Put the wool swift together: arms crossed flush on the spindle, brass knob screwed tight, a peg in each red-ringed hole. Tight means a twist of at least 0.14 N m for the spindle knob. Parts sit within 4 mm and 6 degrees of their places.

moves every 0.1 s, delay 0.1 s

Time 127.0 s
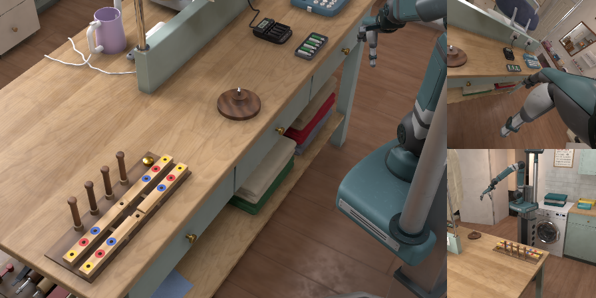C546 R604770604499600500488500599096t515488623i521606624m504606625e622674500

hold
Rm500498500
Ri498500500m500481499
Ri496500500m500456485
Ri495500500m501445462
Rm502458456
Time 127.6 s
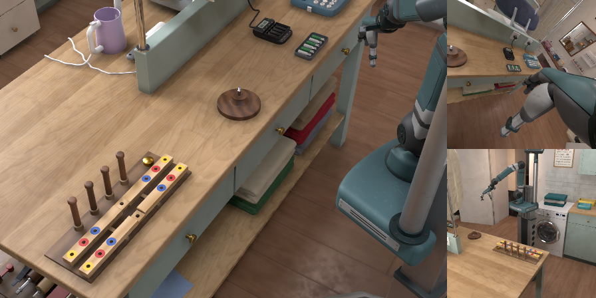C546 R604770604499600500488500599081t515488623i518606624m504562610e622674500

Ri498500500m502482468
Rm501496487
Rm500499494
Rt500501500i499499500m500500495
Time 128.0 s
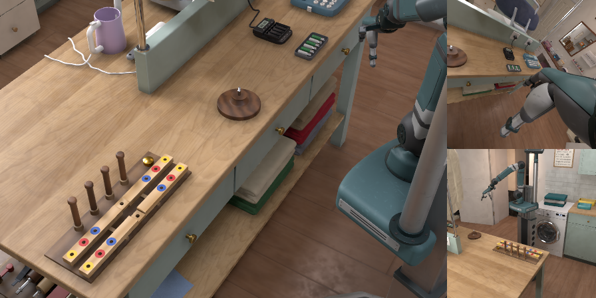C546 R604770604499600500488500599072t515488623i516605624m506544578e622674500

R499500499500501501500t500504501i500496501
R497501498500503503500t500515504i500485504m500499497
R495502497501504504500t500503501i500498501m500499500
R493503496501504505500t500501500i499500500
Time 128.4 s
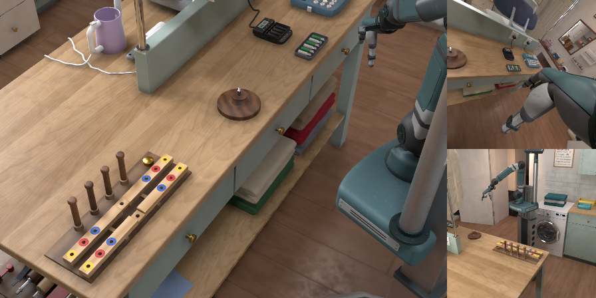C546 R603770604496600500492499600058t515497626i515596627m506543574e622674499

R490504494501503505500t499500500i499500500
R486505493500502505500t500515502i500485502m500501498
R479507490500498504500t500501500i501500500m500501500
R469509487500494503500t501509501i501491501m500500498
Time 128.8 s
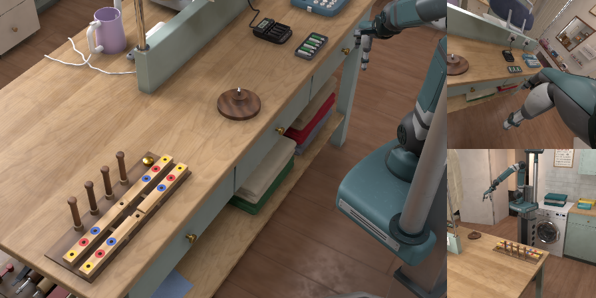C546 R597772601490599501494498600049t515503627i515590627m506544573e623674498

R460512483500490502500t500494498i500506498m500500501
R453515480500487502500t500504500i500495500m500500499
R449516479500486502500t500513500i500487500m500500497
R447516478499486503500t500501500i500498500m500500501
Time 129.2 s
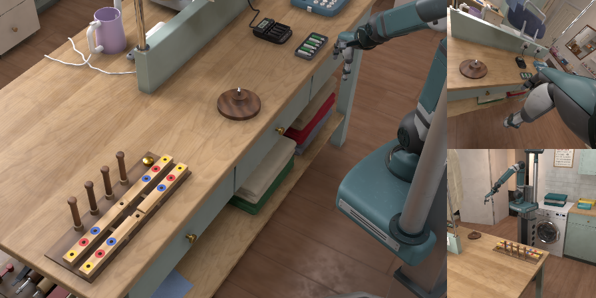C546 R580778593487599499477498597045t515505626i515587627m506544572e624674501

R447515478499486503500t500509500i500492500m500500499
R446516477499486503500t500496499i500505499m500500502
R446516477499486503500t500507499i500493499m500500499
R446516477499487503500t500497499i500503499m500500502
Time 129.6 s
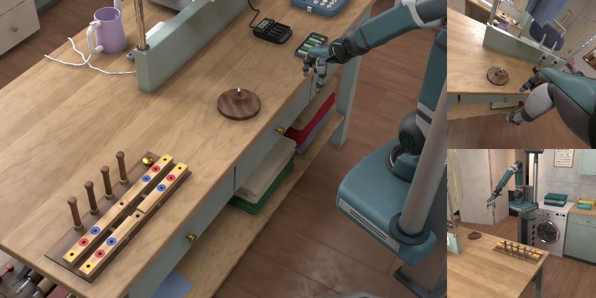C546 R560784585485599496459498591039t515509626i515584627m506543573e620674510

R446516477499487503500t500505499i500495499m500500498
R446516476499488503500t500495499i500505499m500500502
R446516476498489503500t500494499i500507499
R446516476498489502500t500496500i500503500
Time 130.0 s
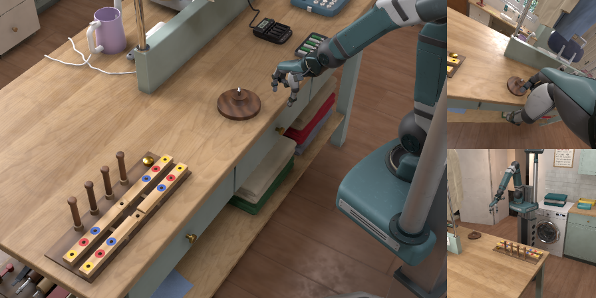C546 R539791576483598491445498583041t515508624i515585625m506543574e610675519

R447516477498490502500t500497500i500503500
R447516477499490503500t500500501i499500500
R447516476499491503500t500500499i500501500
R447516476498492503500t500500499i500499500
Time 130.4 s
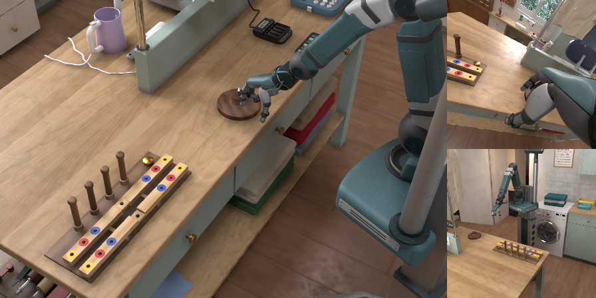C546 R519797567482597487434498575045t515506625i515587625m506543574e596679525

R447516476498492502500t500502500i500496500
R447516476498493502500t500512500i501486499m500500497
R449516475498493502500t500506500i500496500m500500499
R450517474498494502500t499500500i500501500m500500501
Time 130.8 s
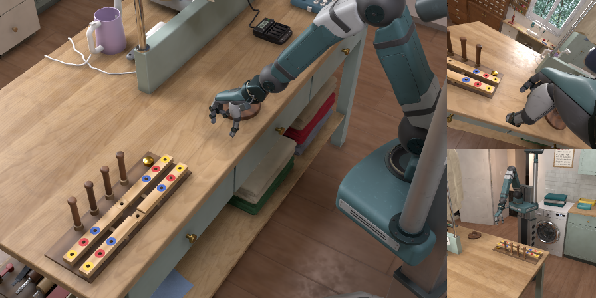C546 R498804558482597482427499568032t515513624i516578625m506543573e581685527

R452517472498494503500t500497500m500500502
R453518470498495503500t500499500i500501500m500500501
R454518468497495502500t500503500i500496500
R456518466497495502500t501509500i501490500m500500497
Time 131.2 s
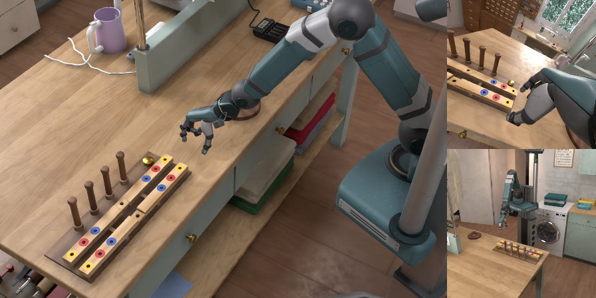C546 R479811546481596478422499562036t515511624i515581625m506543574e568694526

R458519464497495502500t500506500i500494500m500500499
R460519463497496503500t501516498i501486498m500500498
R462519463497496503500t499500500i499502500m500500502
R465518462496497502500t500498500i500503500
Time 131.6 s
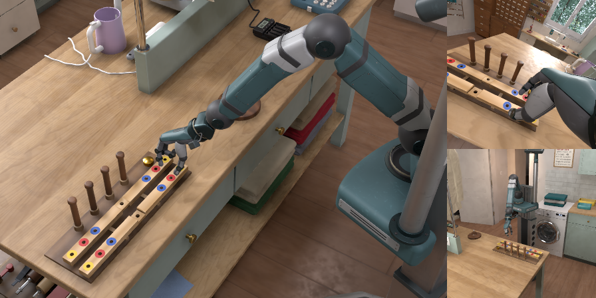C546 R463818531480594472418499557018t516523624i516570625m506543573e556704522

R471516466497497502500i499506501
R478513472497498502500
R485509480
R491505488499499501500
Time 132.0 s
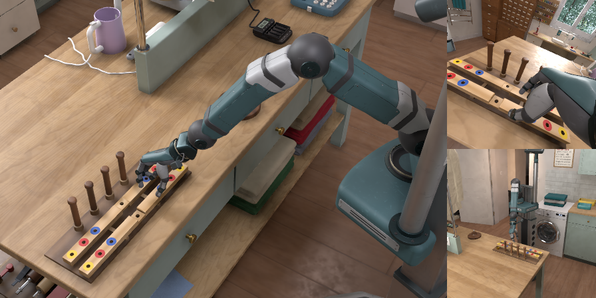C546 R453824520479592468416500555027t515518624i515576626m506543574e550712517

R495502493
hold
hold
hold
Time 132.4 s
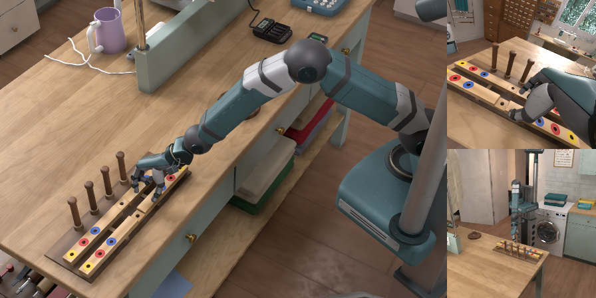C546 R452825518479592468416500554027t515518624i515576626m506543574e549713516

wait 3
R500508500
R499517500
R497524498
R496525496500499500500
